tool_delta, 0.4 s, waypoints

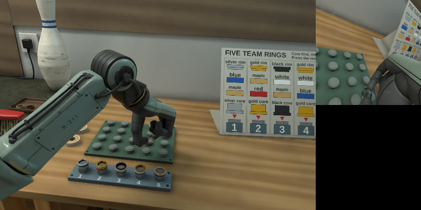R -3 361 531, 0 100 0, 73 0 69, 9, tips 22 35 129, 24 73 131, 8 54 77, -13 50 69. Camera 414, 2 42 91, 100 -4 0

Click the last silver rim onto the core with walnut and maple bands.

R435468502501500500491t500503498i500496498m500500500r500500500
